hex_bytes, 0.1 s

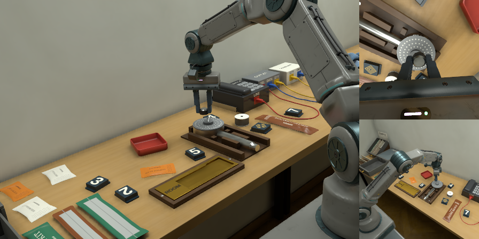R 40 468 1221, 1 100 2, -97 0 24, 27. Camera 571, -3 38 93, 100 8 0

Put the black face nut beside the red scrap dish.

8BE86E8157F18059DDCCB
